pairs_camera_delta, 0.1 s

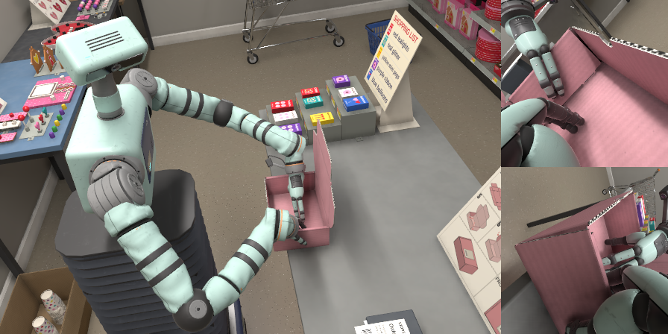R 152 209 1299, 57 66 48, -1 -58 81, 27, tips 13 34 105, 18 75 105, 4 72 106. L 146 131 1430, 13 78 61, -9 -61 79, 81, tips 13 11 103, 18 -89 104, 3 -90 105. Base. Camera 1832, -12 -77 -63

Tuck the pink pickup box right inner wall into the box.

R: position x=+2 y=+2 z=-1 rotation rx=+2.3 ry=-0.9 rz=-0.9 grip=-22 thumb thumb_x=+3 thumb_y=+23 thumb_z=-13 index index_x=-1 index_y=-19 index_z=-2 middle middle_x=+0 middle_y=-11 middle_z=-3 | L: position x=+0 y=+5 z=+5 rotation rx=+1.6 ry=-0.4 rz=+0.4 thumb thumb_x=+0 thumb_y=-1 thumb_z=+0 index index_x=+0 index_y=+0 index_z=+0 middle middle_x=+0 middle_y=+3 middle_z=+2 | base forward=+0 left=+0 turn_left=+0.0
